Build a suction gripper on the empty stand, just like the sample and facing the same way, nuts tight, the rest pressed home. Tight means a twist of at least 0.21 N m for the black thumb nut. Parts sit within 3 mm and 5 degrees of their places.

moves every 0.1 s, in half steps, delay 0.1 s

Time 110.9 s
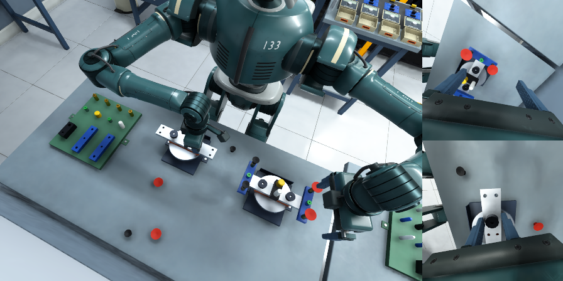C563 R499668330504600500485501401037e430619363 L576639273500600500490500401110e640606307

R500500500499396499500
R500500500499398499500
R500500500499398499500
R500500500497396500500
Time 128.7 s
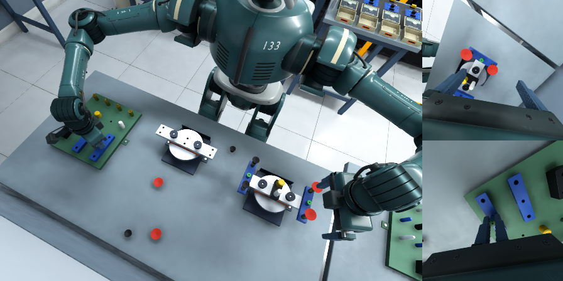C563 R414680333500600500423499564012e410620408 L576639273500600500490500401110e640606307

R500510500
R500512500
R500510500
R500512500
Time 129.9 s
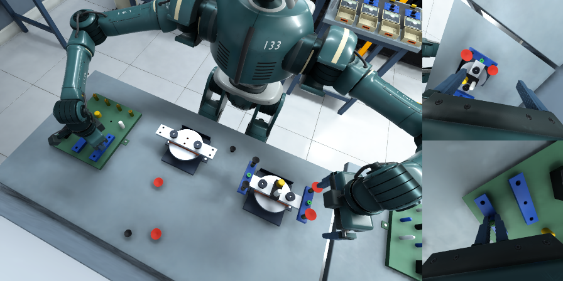C563 R414683332499600500423499564012e410621407 L577639273500600500490500401110e640606307

hold
hold
R501514501503500497500
R501502501503500497510
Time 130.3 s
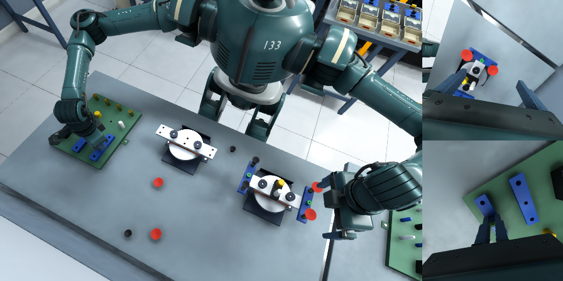C563 R414683332499600499423500564012e410621408 L577639273500600500490500401110e640606307

R501500501
hold
hold
hold
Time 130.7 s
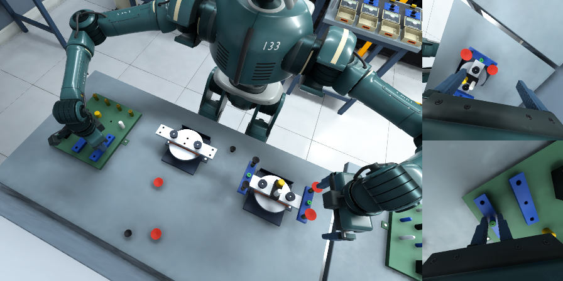C563 R414683333500600500423500564022e410621408 L576639273500600500490500401110e640606307

hold
R499480501
R494462509
R476464538
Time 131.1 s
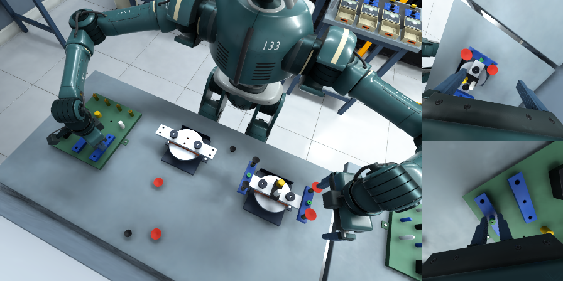C563 R414680333500600500423500564022e410621408 L576639273500600500490500401110e640606307

R457480572500500500504
R446492592
R443498595
R444498594
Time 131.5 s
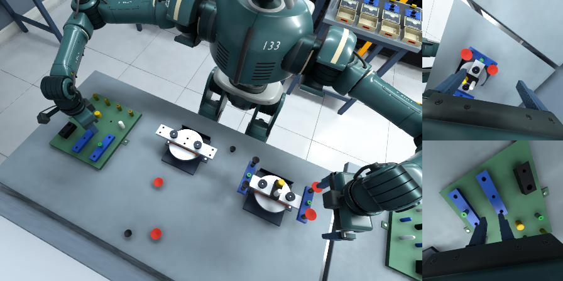C563 R404676349500600500423500564026e409617422 L576639273500600500490500401110e640606307

R446498592
R451502584
R459506570
R472512545
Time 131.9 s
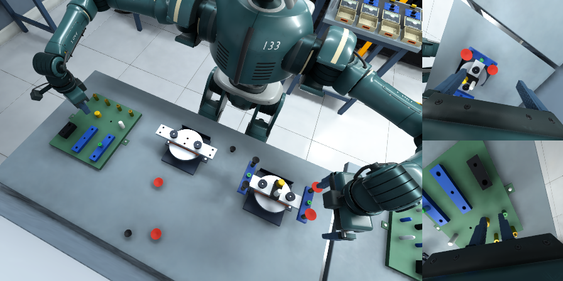C563 R393676368500600500423500564026e412612439 L576639273500600500490500401110e640606307

R485516524
R494512509
R499504501
hold
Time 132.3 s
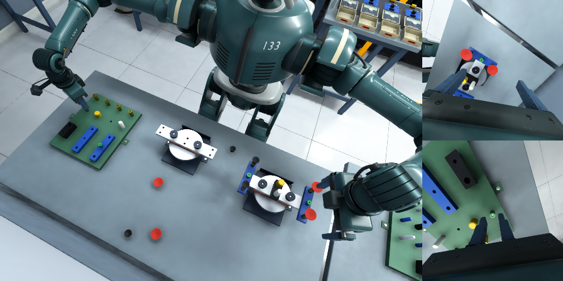C563 R390679373500600500424500564026e414611443 L576639273500600500490500401110e640606307

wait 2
R500512500500498500500
R500524497
R500528497
R499526499
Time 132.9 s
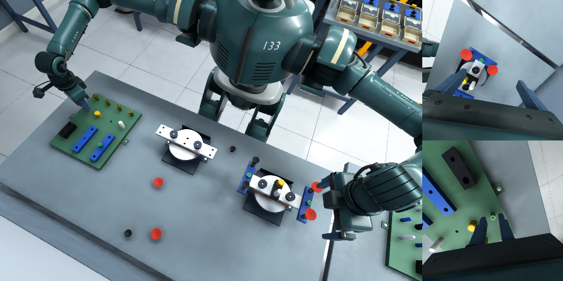C563 R390682372500600500423500564026e413611443 L576639273500600500490500401110e640606307

R499522501
R500514500
R500506500
R500502500
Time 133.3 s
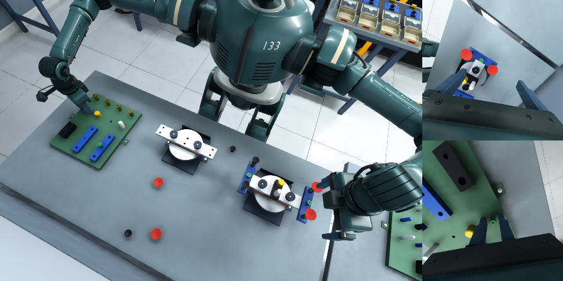C563 R390686372500600500423500564026e413612442 L576639273500600500490500401110e640606307

R500502500500500500474
hold
R500500500
hold
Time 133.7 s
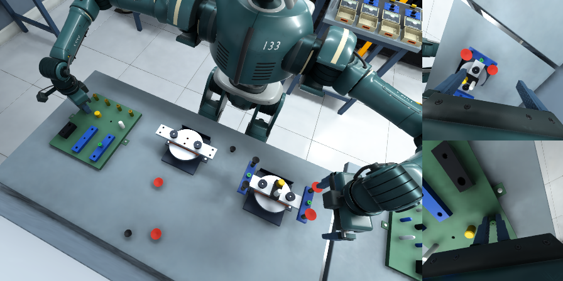C563 R389686372500600500423500564012e413612442 L576639273500600500490500401110e640606307

hold
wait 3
R500492500
R501482499
R504474484
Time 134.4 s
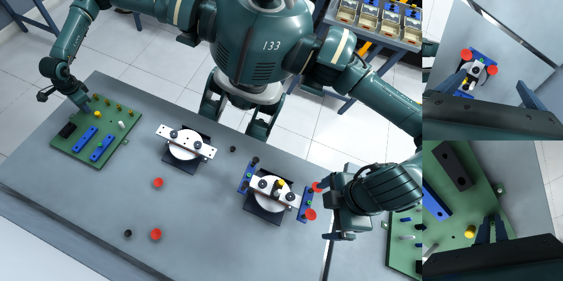C563 R389686372500600500423500564012e413612442 L576639273500600500490500401110e640606307

R510468465
R514470438501500501500
R518474416e483514429
R521478408503502500500e484512414
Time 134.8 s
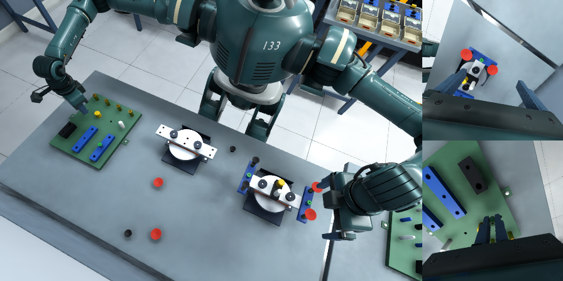C563 R391679365500600500423500564012e412613437 L576639273500600500490500401110e640606307

R521480411
R518486425501500501500
R514492441
R508504460
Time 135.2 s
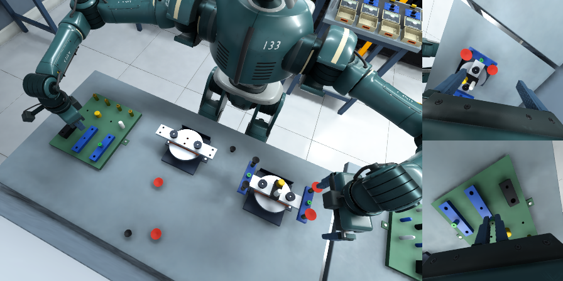C563 R396675346500600502423498564012e409616419 L576639273500600500490500401110e640606307

R504512479
R501516493
R500516500
hold
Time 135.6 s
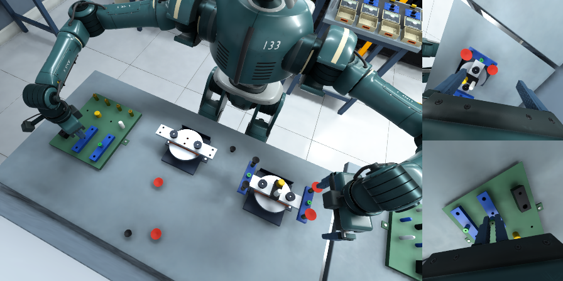C563 R397677340499600502423498564012e409618414 L576639273500600500490500401110e640606307

hold
hold
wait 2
R500504500
R499508499497500500500
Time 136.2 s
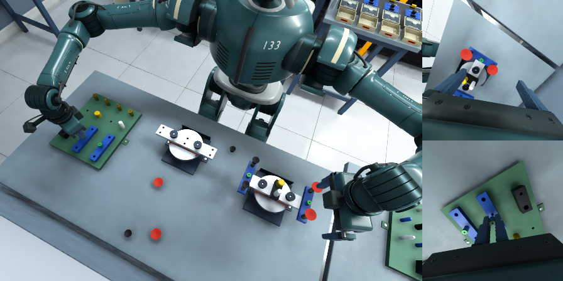C563 R397678340499600502423498564012e409618414 L576639273500600500490500401110e640606307

R497510500496500499500
R499510501
R500510500
R501510499
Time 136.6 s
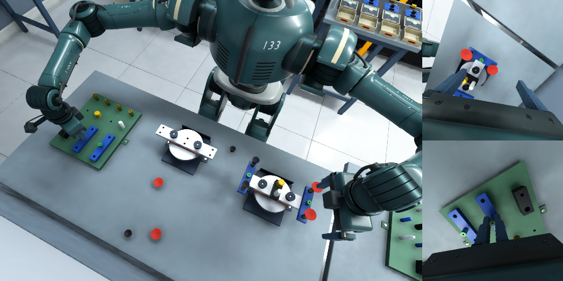C563 R397680340500600500423500564012e409618415 L576639273500600500490500401110e640606307

R500510500
R500510500
R500510500
R500512500
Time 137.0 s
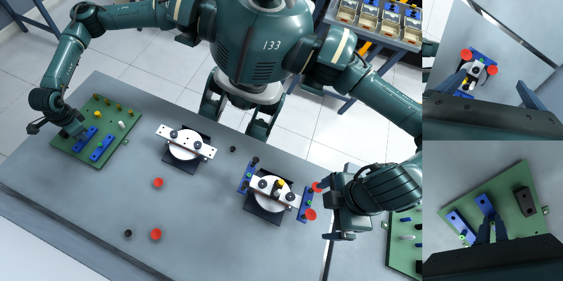C563 R397682340500600500423500564012e409619415 L576639273500600500490500401110e640606307

R500514500
R500518500
R500522500
hold
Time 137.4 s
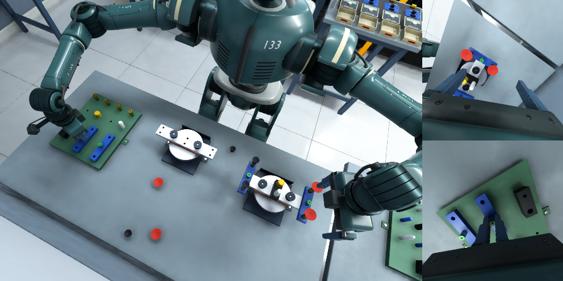C563 R397683340500600500424500564012e409619414 L577639273500600500490500401110e640606307

hold
R501526501
R501528501
R501528501
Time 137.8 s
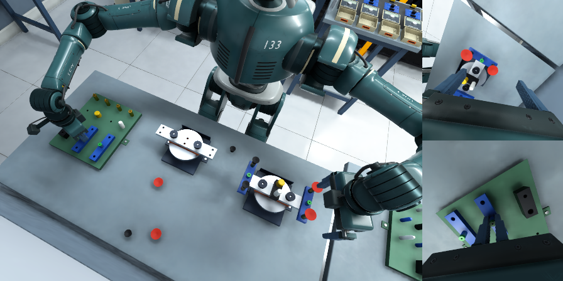C563 R397683340499600499424500565012e409619414 L577639273500600500490500401110e640606307

hold
hold
R501514501
R501504501503500497510
R501500501
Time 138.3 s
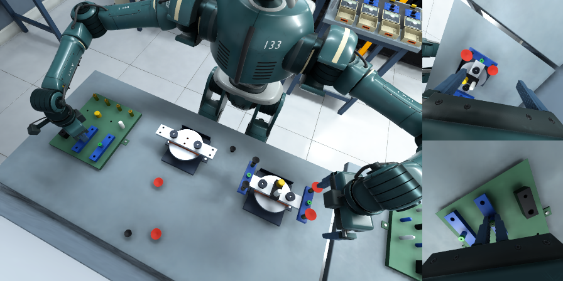C563 R396683340499600499424500565012e409619415 L577639273500600500490500401110e640606307

hold
hold
hold
hold
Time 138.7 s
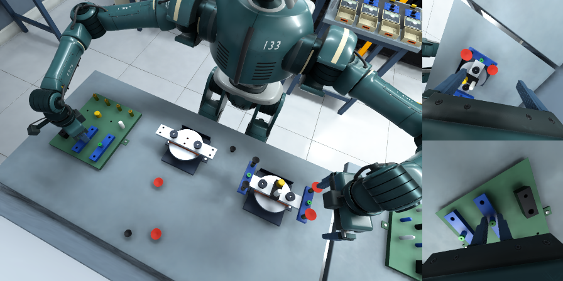C563 R397683340501600500424500565022e409619414 L576639273500600500490500401110e640606307

R500480500
R507462504
R536464527499500501500
R567476552500500503505
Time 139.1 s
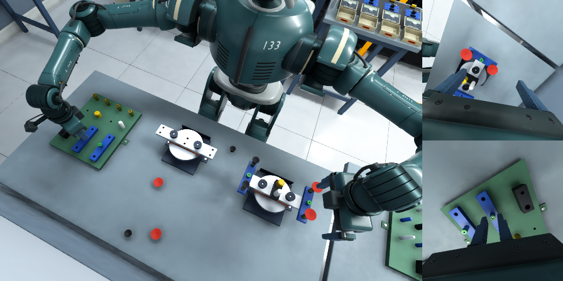C563 R398678341500600500424500565022e409618415 L576639273500600500490500401110e640606307

R581486566
R585492567
R585496567500498500500
R584496566
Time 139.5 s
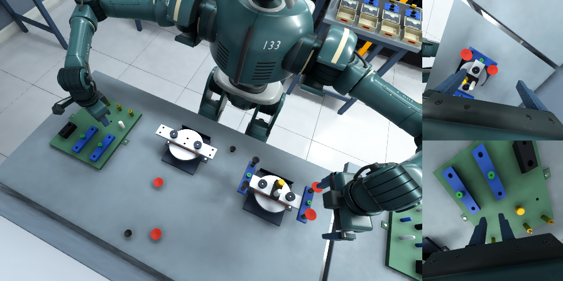C563 R416675355499600500423499564027e410615429 L576639273500600500490500401110e640606307

R578500560
R565504550
R543510534
R523516517
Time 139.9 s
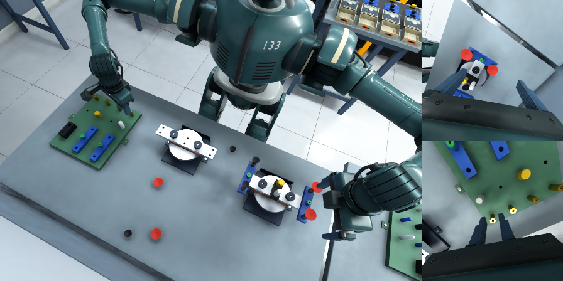C563 R432675368499600500423499564027e412612440 L576639273500600500490500401110e640606307

R510512507
hold
hold
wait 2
R500512500
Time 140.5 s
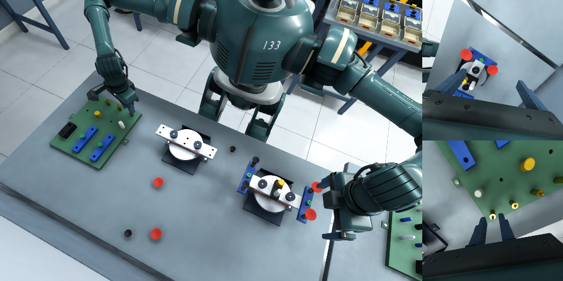C563 R434677369499600500423500564027e413612441 L576639273500600500490500401110e640606307

R500524500
R500530500
R500530500
R500524500
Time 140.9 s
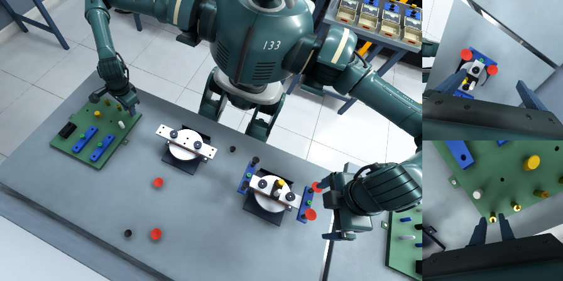C563 R434681369500600500423500564027e413613440 L576639273500600500490500401110e640606307

R500514500
R500506500
hold
hold
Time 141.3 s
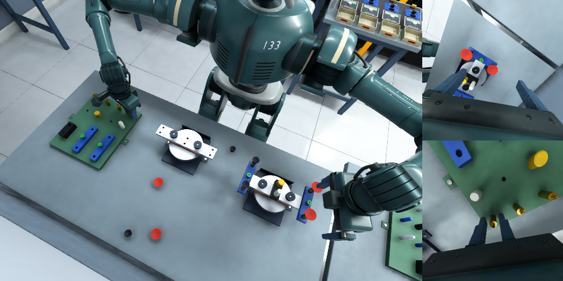C563 R434685369500600500423500564027e412613440 L576639273500600500490500401110e640606307

R500500500500500500473
hold
hold
hold
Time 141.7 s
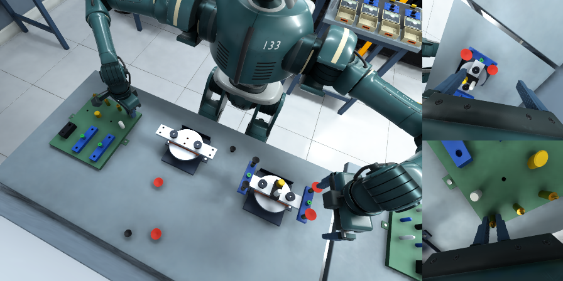C563 R434685369500600500423500564013e412613440 L576639273500600500490500401110e640606307

hold
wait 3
R500492500
R500480500
R499458496
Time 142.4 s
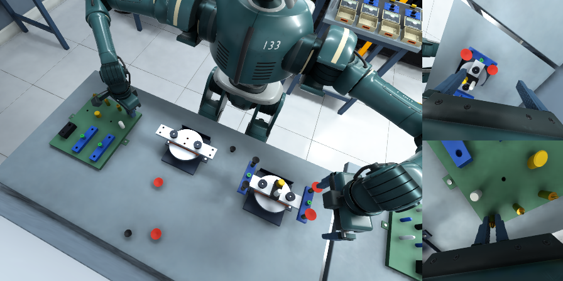C563 R434684369500600500423500564012e412613440 L576639273500600500490500401110e640606307

R494442489
R479442465
R464452439
R456476420e484512428
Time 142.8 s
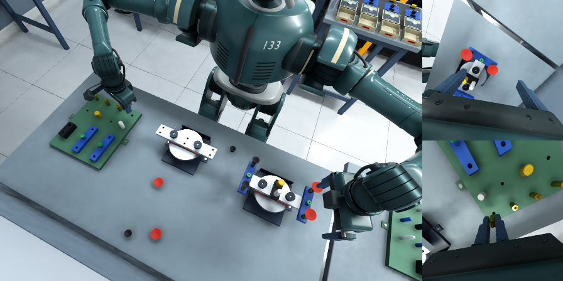C563 R431673365499600500423500564012e412612438 L576639273500600500490500401110e640606307

R453500414501502501500e487512419
R456512423
R464518437
R476520459
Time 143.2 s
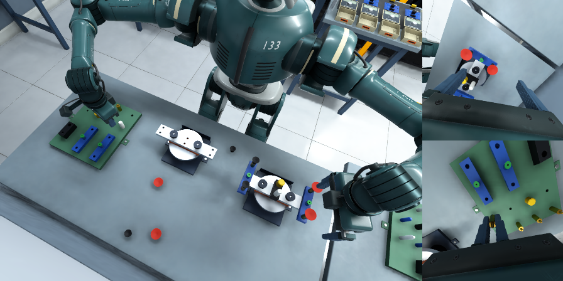C563 R422671348499600501424499565012e409615422 L576639273500600500490500401110e640606307

R487522479
R496520493
R500516500
R499510501
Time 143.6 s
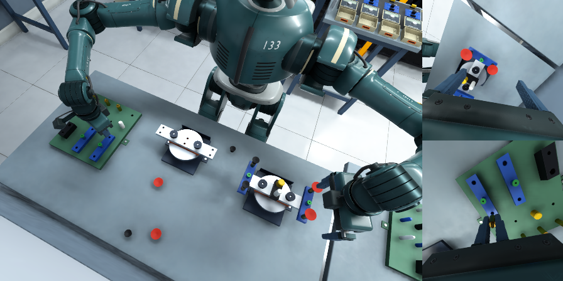C563 R418676342499600501424499565012e409618417 L576639273500600500490500401110e640606307

hold
R500500500
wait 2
R500502500
R503508500
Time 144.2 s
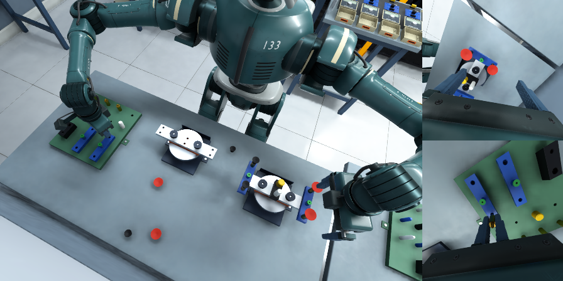C563 R418677342499600500424499565012e409618417 L576639273500600500490500401110e640606307

R503512500499500499500
R503510500
R500510500
R500510500
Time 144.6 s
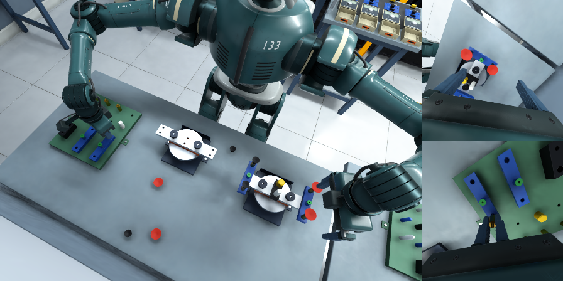C563 R419679342499600500424500565012e409619417 L576639273500600500490500401110e640606307

R500510500
R500512500
R500512500
R500510500
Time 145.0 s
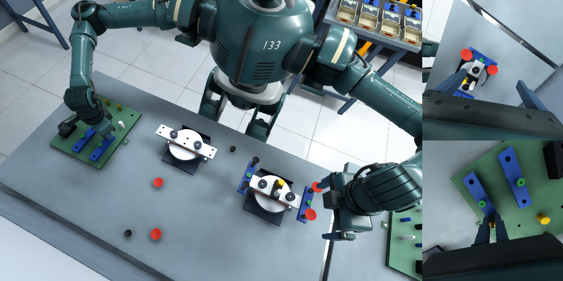C563 R419681342499600500424500565012e409619417 L576639273500600500490500401110e640606307

R500516500
R500520500
R500524500
hold
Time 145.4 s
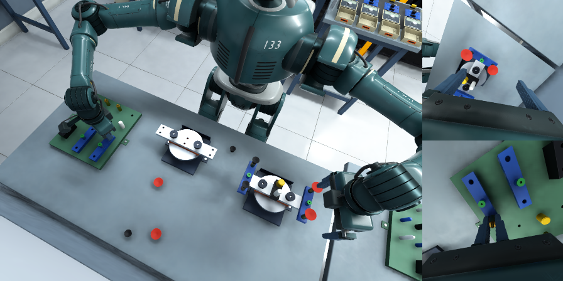C563 R418681342499600499424500565012e409619417 L577639273500600500490500401110e640606307

hold
R500512500
R500502500501500499511
R500500500
hold
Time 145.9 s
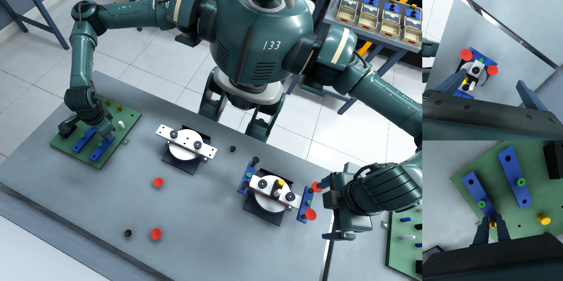C563 R418682342500600500424500565021e409619417 L576639273500600500490500401110e640606307

hold
hold
hold
R500484500
R500468503
